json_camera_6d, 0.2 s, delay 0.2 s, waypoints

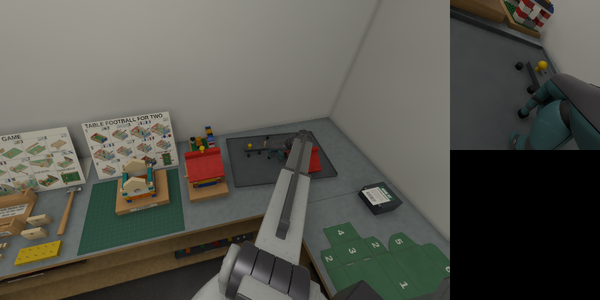R 275 43 1179, 0 69 73, -81 -43 40, 14, tips 15 24 122, 15 70 123, 6 36 87, -9 31 78, -18 32 70. Base. Head -36 46. Camera 912, 0 -69 -72
{"arm": {"position": [0.275, 0.043, 1.179], "rotation": [-0.592, 0.583, -0.556, -0.806, -0.432, 0.404], "gripper": 0.014, "thumb": [0.015, 0.024, 0.122], "index": [0.015, 0.070, 0.123], "middle": [0.006, 0.036, 0.087], "ring": [-0.009, 0.031, 0.078], "little": [-0.018, 0.032, 0.070]}, "base": [0.000, 0.000, 0.000], "head": [-0.622, 0.808]}

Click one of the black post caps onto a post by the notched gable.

{"arm": {"position": [0.273, 0.035, 1.188], "rotation": [-0.592, 0.584, -0.556, -0.806, -0.432, 0.405], "gripper": 0.014, "thumb": [0.015, 0.024, 0.122], "index": [0.014, 0.070, 0.123], "middle": [0.007, 0.036, 0.087], "ring": [-0.009, 0.031, 0.078], "little": [-0.018, 0.033, 0.070]}, "base": [0.000, 0.000, 0.000], "head": [-0.620, 0.809]}
